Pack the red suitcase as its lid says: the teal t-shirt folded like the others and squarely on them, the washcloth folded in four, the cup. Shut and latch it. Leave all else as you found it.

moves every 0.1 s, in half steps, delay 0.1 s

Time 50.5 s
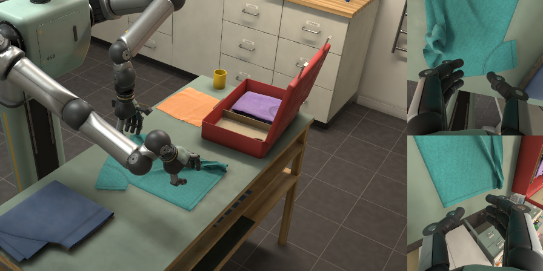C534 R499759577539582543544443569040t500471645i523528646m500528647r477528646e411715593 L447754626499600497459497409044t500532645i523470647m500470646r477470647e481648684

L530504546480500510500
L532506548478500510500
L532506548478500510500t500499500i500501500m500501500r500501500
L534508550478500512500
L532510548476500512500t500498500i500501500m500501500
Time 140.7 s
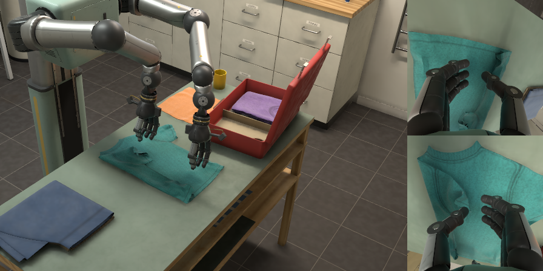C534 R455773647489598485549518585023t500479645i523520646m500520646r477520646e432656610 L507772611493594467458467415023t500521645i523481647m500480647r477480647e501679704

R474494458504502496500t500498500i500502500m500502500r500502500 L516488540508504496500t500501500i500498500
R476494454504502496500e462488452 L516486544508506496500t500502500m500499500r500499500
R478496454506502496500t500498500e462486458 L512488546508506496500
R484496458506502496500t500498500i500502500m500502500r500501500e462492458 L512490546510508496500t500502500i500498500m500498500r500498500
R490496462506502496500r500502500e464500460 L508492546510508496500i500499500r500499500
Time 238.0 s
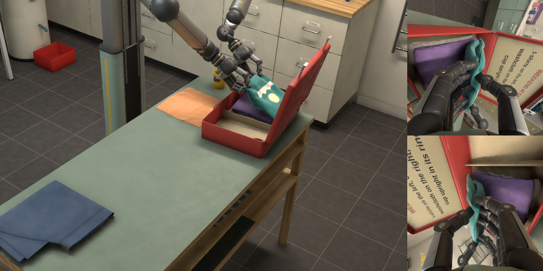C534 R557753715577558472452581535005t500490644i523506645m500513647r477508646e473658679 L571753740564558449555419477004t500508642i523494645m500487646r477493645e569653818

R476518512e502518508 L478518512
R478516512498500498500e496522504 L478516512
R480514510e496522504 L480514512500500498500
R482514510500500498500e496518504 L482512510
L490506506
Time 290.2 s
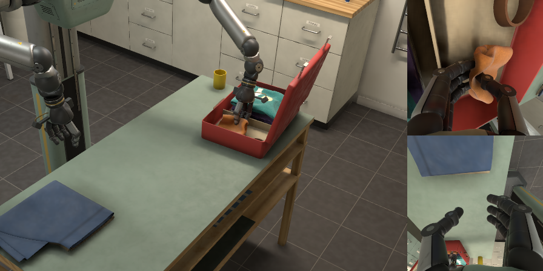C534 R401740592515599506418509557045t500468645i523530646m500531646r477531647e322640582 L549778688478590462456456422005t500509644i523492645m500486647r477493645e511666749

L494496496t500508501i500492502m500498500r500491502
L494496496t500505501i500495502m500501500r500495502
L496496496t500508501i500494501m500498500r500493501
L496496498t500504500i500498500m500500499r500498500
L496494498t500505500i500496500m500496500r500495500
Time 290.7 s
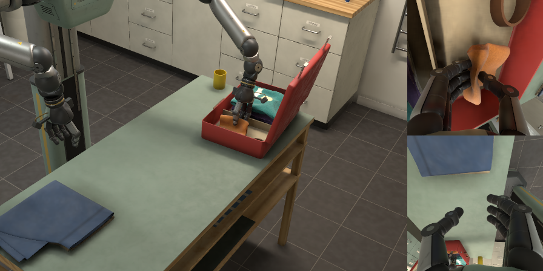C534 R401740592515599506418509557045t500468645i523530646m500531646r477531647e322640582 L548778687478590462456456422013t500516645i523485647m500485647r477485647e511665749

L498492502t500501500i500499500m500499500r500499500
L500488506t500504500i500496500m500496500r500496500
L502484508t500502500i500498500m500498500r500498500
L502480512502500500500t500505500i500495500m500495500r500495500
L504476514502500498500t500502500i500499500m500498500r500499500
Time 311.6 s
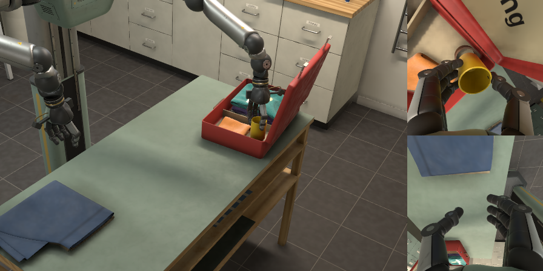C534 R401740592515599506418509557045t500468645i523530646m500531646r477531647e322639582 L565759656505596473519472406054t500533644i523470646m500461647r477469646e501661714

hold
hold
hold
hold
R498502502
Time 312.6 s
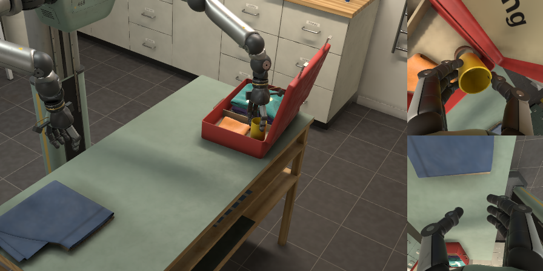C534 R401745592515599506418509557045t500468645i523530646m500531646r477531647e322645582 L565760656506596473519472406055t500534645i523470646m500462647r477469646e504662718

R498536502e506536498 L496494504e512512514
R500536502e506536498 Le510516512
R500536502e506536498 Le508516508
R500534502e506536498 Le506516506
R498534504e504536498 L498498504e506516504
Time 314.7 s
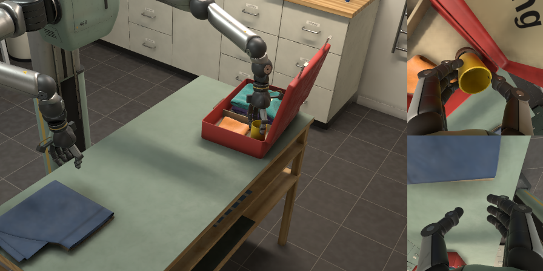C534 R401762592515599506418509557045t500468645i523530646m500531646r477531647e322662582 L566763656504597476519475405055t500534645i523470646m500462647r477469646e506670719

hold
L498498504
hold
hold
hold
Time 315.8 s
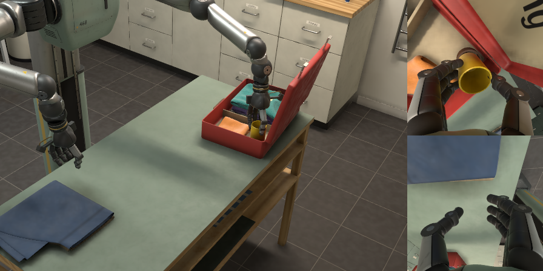C534 R401762592515599506418509557045t500468645i523530646m500531646r477531647e322662582 L566764656504597476520476405055t500534645i523470646m500462647r477469646e506671719

L496500502
L496502502
L496502502
L496502504
hold
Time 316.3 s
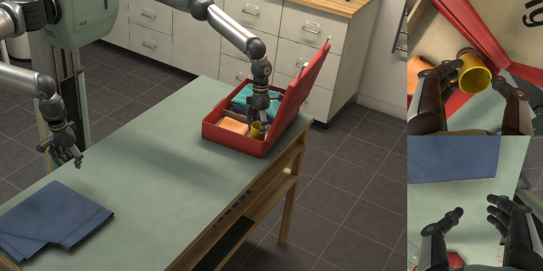C534 R401762592515599506418509557045t500468645i523530646m500531646r477531647e322662582 L565765656504597476519476405055t500534645i523470646m500462647r477469646e506672718

L496498504
hold
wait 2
L498500504
L498502506
L496506506
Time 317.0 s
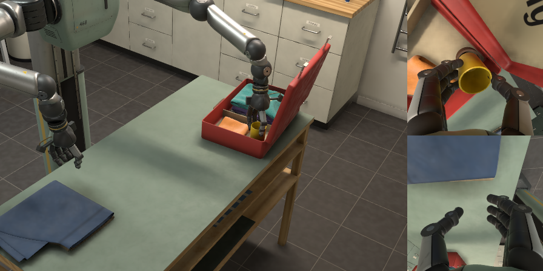C534 R401762592515599506418509557045t500468645i523530646m500531646r477531647e322662582 L565765656504597476520476405055t500534645i523470646m500462647r477469646e506672718

L496506504
L496506504
L498504504
L498506504
L496504504
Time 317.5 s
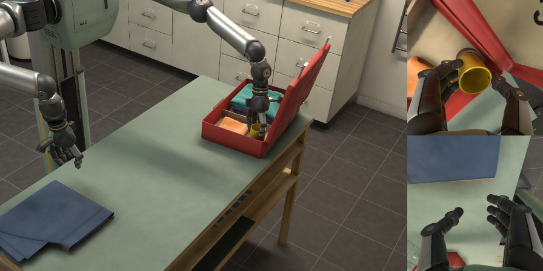C534 R401762592515599506418509557045t500468645i523530646m500531646r477531647e322662582 L565767656504597476520476405055t500534645i523470646m500462647r477470646e505673717

hold
L496498506
hold
hold
L498502504
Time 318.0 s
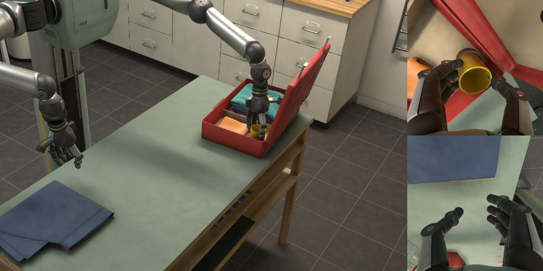C534 R401762592515599506418509557045t500468645i523530646m500531646r477531647e322662582 L565768656504597476520476405055t500534645i523470646m500462647r477470646e505674717

L498504504
L496506504
L496506506
L496506506
L496506504
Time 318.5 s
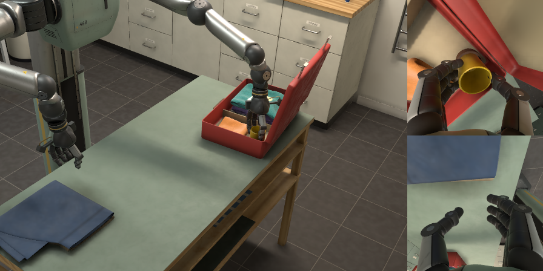C534 R401762592515599506418509557045t500468645i523530646m500531646r477531647e322662582 L565770656504597476519476405055t500534645i523470646m500462647r477470646e504675716

L496506504
L496506504
L496506504
L496506504
hold
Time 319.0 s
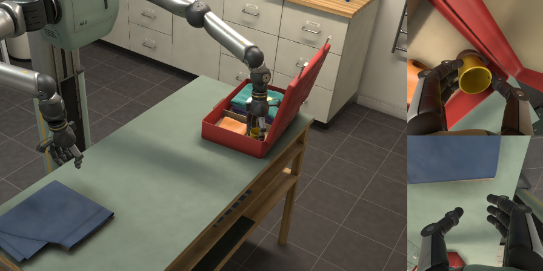C534 R401762592515599506418509557045t500468645i523530646m500531646r477531647e322662582 L565772656504597476519476405055t500534645i523470646m500462647r477470646e503677714

hold
Lt500491498i500502500m500511498r500502499
L496498506t500497500i500501500m500504500r500501500
Lt500501500i500499500m500499500r500499500
L496498508
Lt500501500i500499500m500499500r500499500
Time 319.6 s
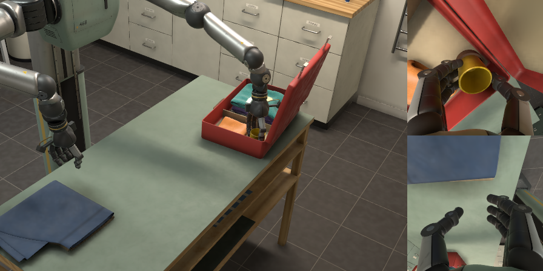C534 R401762592515599506418509557045t500468645i523530646m500531646r477531647e323662582 L565772656504597476519476405057t500535645i523469646m500460647r477469646e502677714

Lt500501500i500498500m500499500r500499500
Lt500502500i500497500m500498500r500498500
Li500498500r500498500
Lr500498500
L496498506t500504500i500495500m500497500r500494500
Lm500498500
Li500495501m500499500
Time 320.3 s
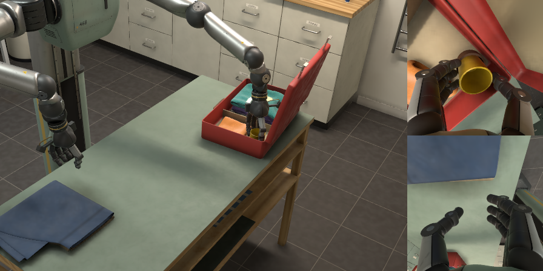C534 R401762592515599506418509557045t500468645i523530646m500531646r477531647e323662582 L565773656504597476520476405064t500539645i523465646m500457647r477464646e503677715

Lm500501500
L496498506t500504500i500495501m500498500r500496501
Lm500499500
Li500497500m500500499
Lm500502500r500499500
hold
L496496504m500501500
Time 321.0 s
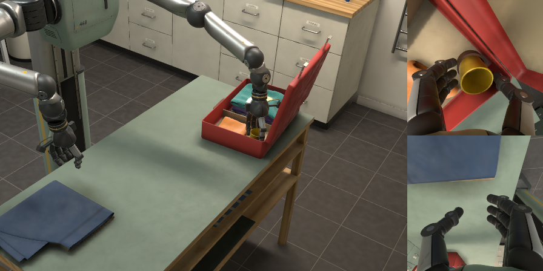C534 R401762592515599506418509557045t500468645i523530646m500531646r477531647e322662582 L565773656504597476520476405069t500543645i523458647m500457647r477458647e503677715

L496490504
L496486506
L496482506
L496480506
L496476504
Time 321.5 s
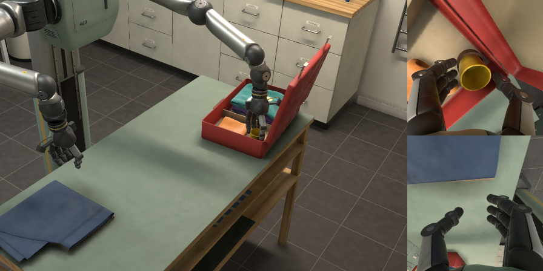C534 R401762592515599506418509557045t500468645i523530646m500531646r477531647e322662582 L565769656504597476520476405068t500544645i523458647m500458647r477458647e505674718

L496474506
L498472506
L498470506
L496466506500498500500
L496464510
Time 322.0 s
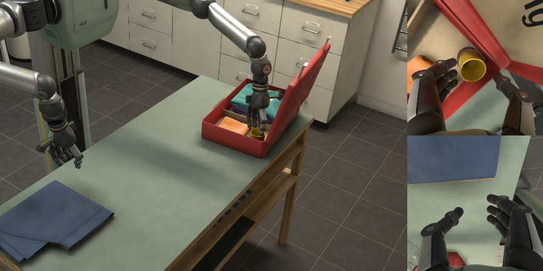C534 R401762592515599506418509557045t500468645i523530646m500531646r477531647e322662582 L565762657505597476520476405068t500544645i523458647m500458647r477458647e508669722

L496478508500498500500
L498492506
hold
hold
hold
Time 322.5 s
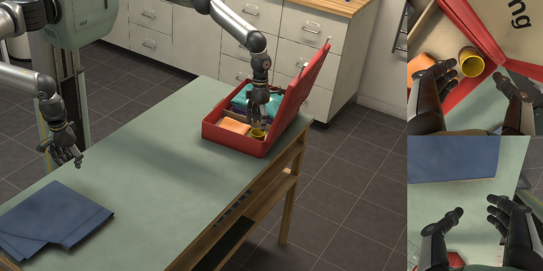C534 R401762592515599506418509557045t500468645i523530646m500531646r477531647e322662582 L565759657505597476521476405068t500544645i523458647m500458647r477458647e509667724

hold
L494480514500496498500t500499500i500501500m500501500r500501500
L492460522498490498500t500495500i500502500m500503500r500503500
L492448528496486496500t500500499i500500499m500501500r500501500
L490448530498484496500t500495500i500503500m500503500r500503500
L494448530498482496500t500499500i500501500m500501500r500501500
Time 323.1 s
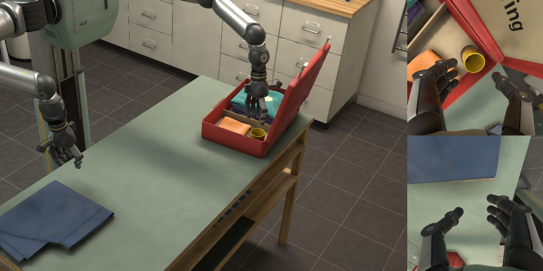C534 R401762592515599506418509557045t500468645i523530646m500531646r477531647e322662582 L564752661509597476526474407064t500541645i523459647m500460647r477460647e513663734

L498448528496480494500t500497500
L504448528496480494500t500494499i500504499m500504499r500504499
L510444526496480494500t500499500i500502500m500502500r500502500
L514442528494478494500t500498500
L518442530494476494500t500501500i500501500m500501500r500501500
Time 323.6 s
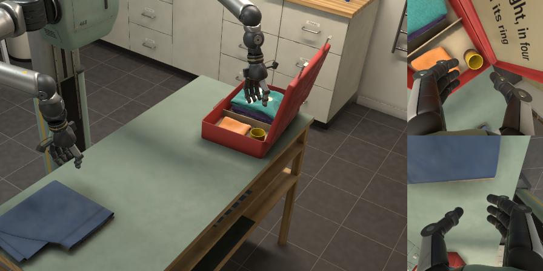C534 R401762592515599506418509557045t500468645i523530646m500531646r477531647e323662582 L565736668520595475543469415057t500538645i523462646m500463646r477463647e515655751

L522440530492474494500i500502500
L524440530492472494500t500499500r500502500
L524442530492472492500t500498500i500501500r500501500
L524444528492474492500t500494499i500502500m500502500r500502500
L524450526490478494500t500498500i500502500m500503500
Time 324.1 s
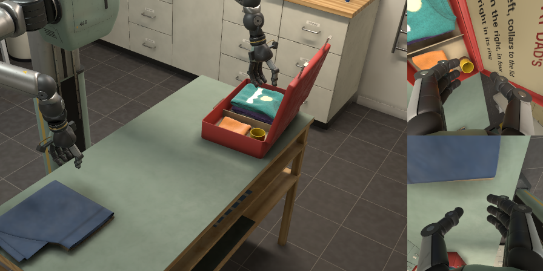C534 R401762592515599506418509557045t500468645i523530646m500531646r477531647e323662582 L572720676532591475560460431056t500537645i523463646m500463646r477464647e515650760

L524454524490480494500t500496500i500503500m500502500r500503500
L524458520492482496500t500501500i500501500r500501500
L524462514494484496500t500501500i500502500m500501500r500501500
L524468510494486496500i500501500
L526472506494488496500
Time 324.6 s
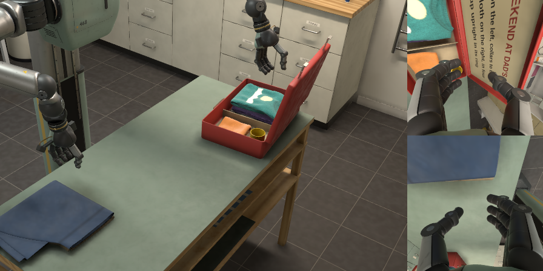C534 R401762592515599506418509557045t500468645i523530646m500531646r477531647e323662582 L579709681541588474569452446052t500535645i523466647m500465646r477466647e514648763

L528474504494490496500
L530474500494490496500i500501500m500501500r500501500
L530478498496492498500
L528480498496494498500
L526482496496494498500
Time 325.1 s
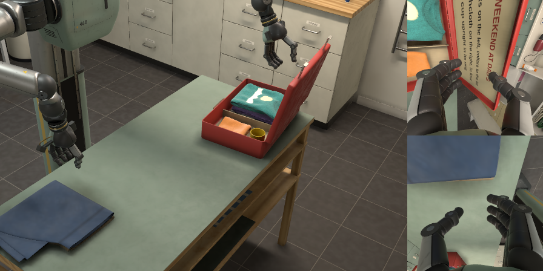C534 R401762592515599506418509557045t500468645i523530646m500531646r477531647e323662582 L587703681545585474572448454051t500535645i523467647m500466646r477467647e514646760

L526484496496494498500
L522488496498496498500
L520490498498498498500
hold
L502496502
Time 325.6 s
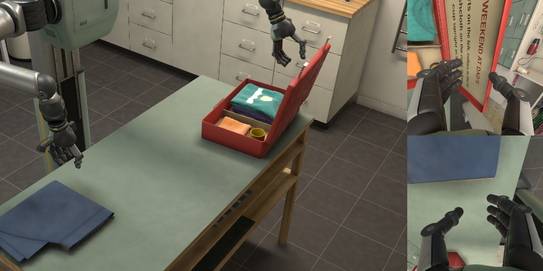C534 R401762592515599506418509557045t500468645i523530646m500531646r477531647e323662582 L594700679547584473573446459051t500535645i523467647m500466646r477467647e514645756

hold
L498498502
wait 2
L498500500
L500500500
hold
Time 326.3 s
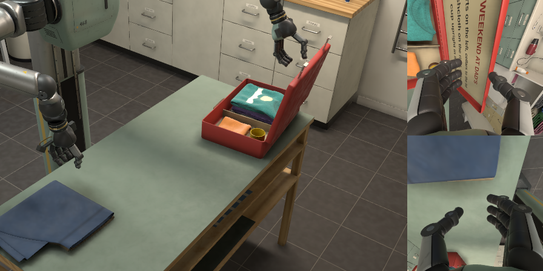C534 R401762592515599506418509557045t500468645i523530646m500531646r477531647e323662582 L594700679547584473573446459051t500535645i523467647m500466646r477467647e514645755

hold
hold
L508498498
L518498492
L524500486
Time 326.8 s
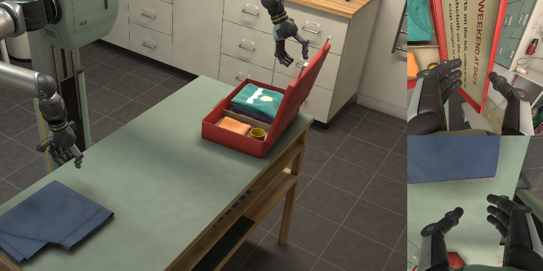C534 R401762592515599506418509557045t500468645i523530646m500531646r477531647e323662582 L596700678547584473573446459051t500535645i523467647m500466646r477467647e514645754

L528502482500500498500
L530502482
L532504484
L530506486498498498500
L524508488
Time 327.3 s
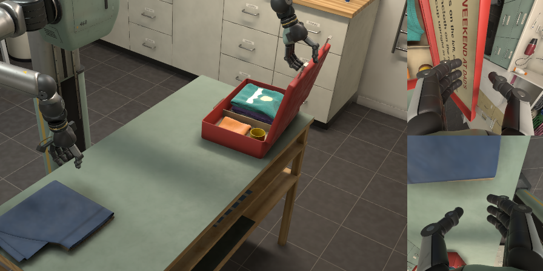C534 R401762592515599506418509557045t500468645i523530646m500531646r477531647e323662582 L604701673547584473573446459051t500535645i523467647m500466646r477467647e513645740

L518508490
L512508494500500498500
L504512500
L498518504498500498500
L494522506498500498500
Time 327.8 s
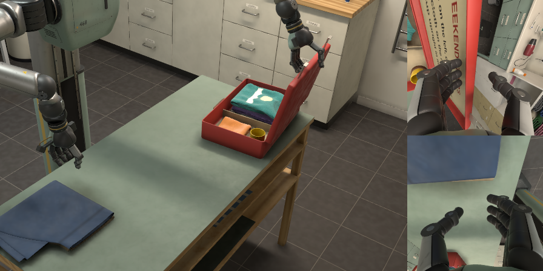C534 R401762592515599506418509557045t500468645i523530646m500531646r477531647e322662582 L609705670548583473573444459051t500535645i523467647m500466646r477467647e511648730

L494524508
L494526506500500498500
L492526506
L490522506498500498500
L490514506
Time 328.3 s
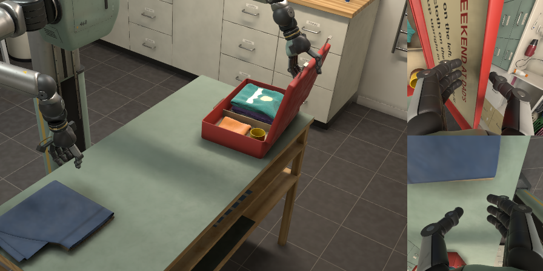C534 R401762592515599506418509557045t500468645i523530646m500531646r477531647e322662582 L608712671550582472572443460051t500535645i523467647m500466646r477467647e513651737

L494508506
hold
hold
L496498502
hold
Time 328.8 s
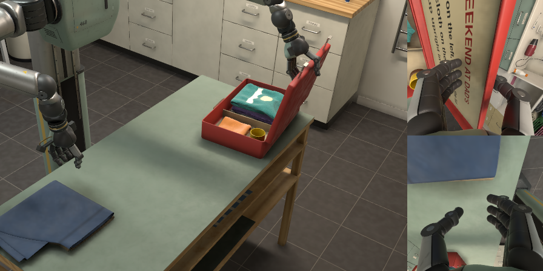C534 R401762592515599506418509557045t500468645i523530646m500531646r477531647e322662582 L607713671550582472572443460051t500535645i523467647m500466646r477467647e514652739

Lt500499500i500502500m500501500r500502500
L494496506i500501500r500501500
L492496506t500495500i500503500m500502500r500503500
L490494506t500498500m500502500
L490494508t500495500i500505500m500505500r500505500
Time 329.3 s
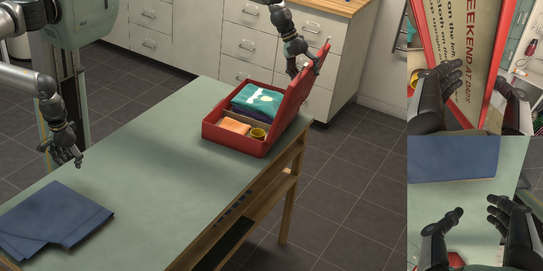C534 R401762592515599506418509557045t500468645i523530646m500531646r477531647e322662582 L606712672550582472571443460047t500533645i523469647m500468646r477469647e514652741

L488494510t500501500i500505500r500505500
L486492510t500501500i500505500m500505500r500505500
L484490512i500504500m500505500r500504500
L484490512i500504500m500505500r500504500
L480490512498500498500i500504500m500504500r500504500
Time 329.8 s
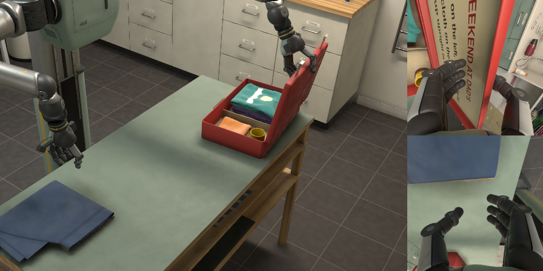C534 R401762592515599506418509557045t500468645i523530646m500531646r477531647e322662582 L603711674550582472571443460041t500533645i523476647m500475646r477475647e515651747

L478488512t500497500i500501500m500499500r500501500
L476488514498500498500t500493499i500502499m500501500r500502499
L476490516498500496500t500491498i500502499m500501499r500502499
L476492516498500496500t500489498i500504499m500504499r500504499
L476494516t500494498i500502499m500502499r500502499
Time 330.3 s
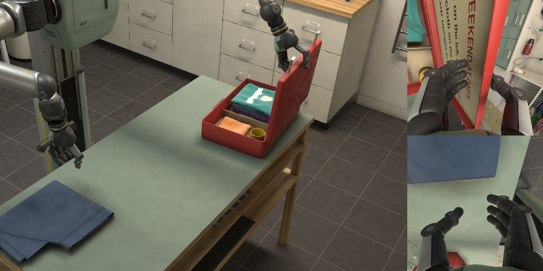C534 R401762592515599506418509557045t500468645i523530646m500531646r477531647e322662582 L597708677553580471570440461032t500527644i523479646m500477646r477479646e515651758

L474494516498500498500t500494499i500502500m500502500r500502500
L472494516498500498500t500499500i500499500m500501500r500500499
L472496518498500498500t500498500i500501500r500501500
L472496518498500498500t500501500i500499500r500499500
L472496518498502498500t500498499i500501499r500501500
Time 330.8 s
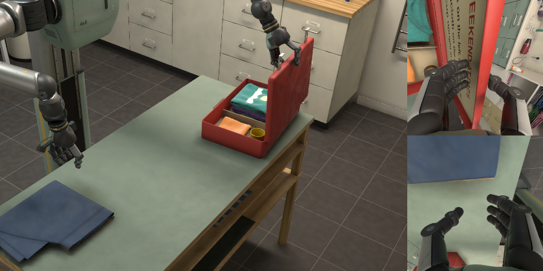C534 R401762592515599506418509557045t500468645i523530646m500531646r477531647e323662582 L591707681554578470569438462026t500523643i523480645m500479645r477481645e515652765

L470498518498502498500t500501500i500499500m500499500r500499500
L468500518498500498500t500498500i500501500m500501500r500501500
L466502520t500498500
L466504520500500498500t500493498i500506499m500506499r500505499
L466504520500500498500t500496500i500505500m500504500r500504500
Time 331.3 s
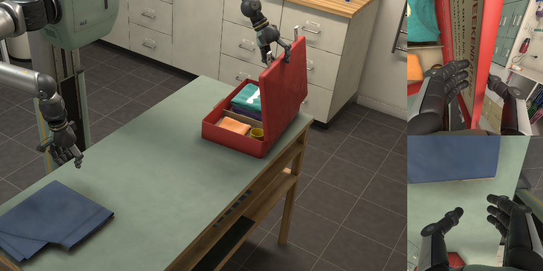C534 R401762592515599506418509557045t500468645i523530646m500531646r477531647e323662582 L582708686556577469567436462023t500521643i523482645m500480645r477482645e513653776

L466506520498500498500t500495499m500504500r500504500
L466508520t500495499i500504500m500504500r500505500
L468508520t500494498i500505499m500505499r500505499e490500526
L468506520500500498500t500494499m500505499e492496522
L468508518r500502500
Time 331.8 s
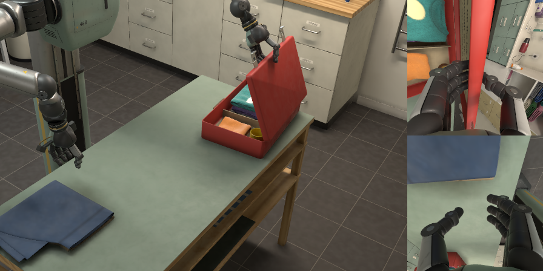C534 R401762592515599506418509557045t500468645i523530646m500531646r477531647e323662582 L574710690557576468566435463011t500515641i523488645m500487645r477488645e511654783

L470510518498500498500t500507504i500494502m500496502r500494502
L472510516t500507504i500494502r500495502
L472512518t500505503r500495502
L472514516
L474514516t500501500i500498500m500498500r500498500
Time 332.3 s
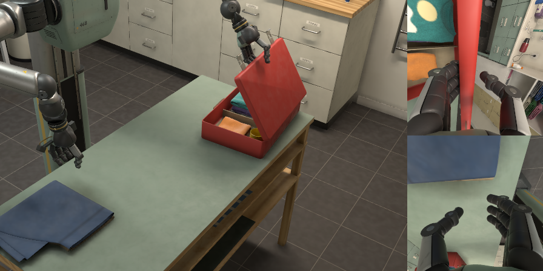C534 R401762592515599506418509557045t500468645i523530646m500531646r477531647e322663582 L566713695558574467565433464017t500518644i523484646m500484647r477484646e509655790

L476514514498500498500t500501500
L476516514i500499500r500499500
L476516514
L478514512
L480512512
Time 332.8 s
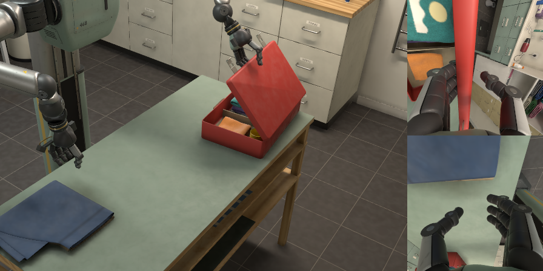C534 R401762592515599506418509557045t500468645i523530646m500531646r477531647e322663582 L560718698559574467564432464020t500519644i523482646m500482647r477482647e506658795

L482512510500500498500
L488506508
hold
hold
hold
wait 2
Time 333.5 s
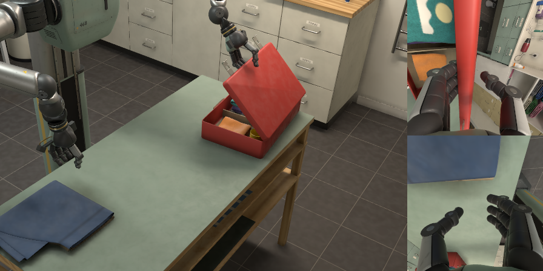C534 R401762592515599506418509557045t500468645i523530646m500531646r477531647e322663582 L558720700560573467564432464020t500519644i523482646m500482647r477482647e506659797

L500496502i500500501
hold
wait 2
L494504504i500500499
L488508506t500501500m500499500r500499499
L484512510r500499500
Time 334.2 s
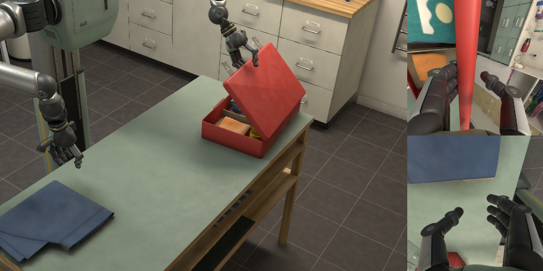C534 R401762592515599506418509557045t500468645i523530646m500531646r477531647e322663582 L557720700560573467564432464020t500519644i523482647m500482647r477482647e505659797

L482514512t500502500i500499500
L480518512
L480520512i500498500m500499500r500499500
L480520512
L478522512t500502500i500498500m500498500r500498500
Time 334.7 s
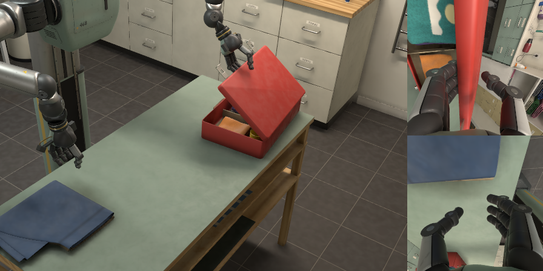C534 R401762592515599506418509557045t500468645i523530646m500531646r477531647e322663582 L553725703560573467564432464023t500521645i523480647m500480647r477480647e504661800

L478526512498500500500i500499500
L480526512t500502500i500499500m500498500r500498500
L480528512i500499500
L480528512500502498500t500502501i500498500m500498500r500498500
L482530512
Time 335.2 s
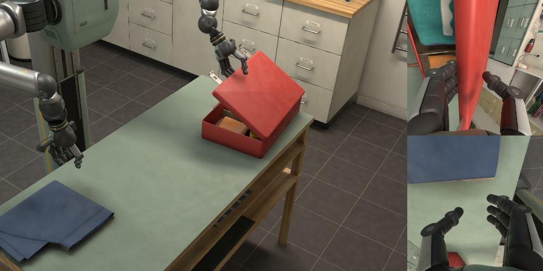C534 R401762592515599506418509557045t500468645i523530646m500531646r477531647e322663582 L547734706560572466563431464028t500523645i523478647m500477647r477477647e501664804

L484528510t500502501i500498500m500498500r500498500
L484530510498500498500t500502500i500498500m500498500r500497500
L486532508m500499499r500498499
L488532508t500503499i500497499m500497499r500497499e498504502
L488530508t500501499i500498499m500499499r500499499
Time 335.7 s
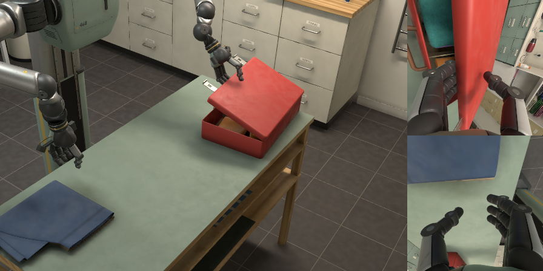C534 R401762592515599506418509557045t500468645i523530646m500531646r477531647e322663582 L544743708561572466562430465034t500526645i523474647m500474646r477474646e500666806

L490528506498500498500t500503500i500496500m500496500r500498500
L488530508t500503500i500497500
L490526506t500504500i500497500m500496500r500497500
L492524504i500499500
L492524504m500499500r500497500
